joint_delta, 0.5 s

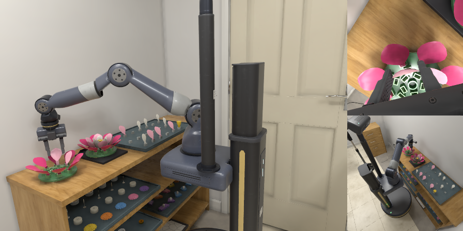R joints -36 64 39 -7 75 72, 595 354 87, 9 -9 -99, -57 -82 2, 46. Torso joints 478. Base. Camera -411 939 468, 52 -82 -22, -85 -53 -4

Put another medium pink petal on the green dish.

R500512506499482502499
